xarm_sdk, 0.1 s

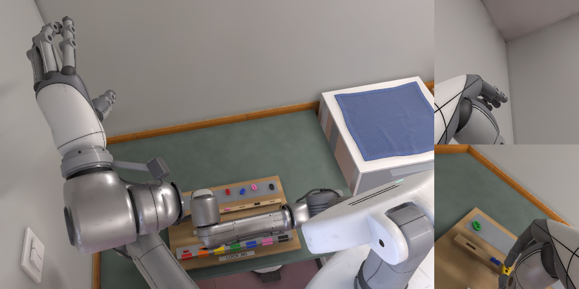R 620 -57 48, -1 -1 -100, 84 -54 0, 4, tips 17 36 122, 18 66 123, 7 47 80, -11 43 71. L 504 148 852, 77 -62 -17, -35 -19 -92, 104, tips 9 10 133, 25 -112 135, 6 -113 135, -11 -113 131. Base. Camera -7 313 1235, 52 -39 -76, -66 -75 -8
right.set_servo_cartesian([620.2, -56.6, 48.1, -179.8, 0.6, 57.2])
right.set_gripper_position(34)
right.move_thumb(17.3, 36.3, 121.9)
right.move_index(18.3, 66.2, 123.5)
right.move_middle(7.1, 47.0, 79.9)
right.move_ring(-11.0, 43.4, 70.8)
left.set_servo_cartesian([504.1, 148.0, 852.1, -100.4, -21.3, -125.3])
left.set_gripper_position(850)
left.move_thumb(8.8, 9.9, 133.1)
left.move_index(24.9, -112.4, 134.9)
left.move_middle(6.5, -112.6, 135.3)
left.move_ring(-11.3, -113.2, 131.3)
base.move(0.0, 0.0, 0.0)

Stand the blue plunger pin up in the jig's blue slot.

right.set_servo_cartesian([641.5, -53.6, 49.0, -180.1, 0.0, 57.8])
right.set_gripper_position(30)
right.move_thumb(17.0, 36.3, 121.9)
right.move_index(18.0, 65.7, 123.4)
right.move_middle(7.0, 46.4, 79.3)
right.move_ring(-10.9, 43.2, 70.2)
left.set_servo_cartesian([504.0, 147.9, 852.2, -100.4, -21.2, -125.3])
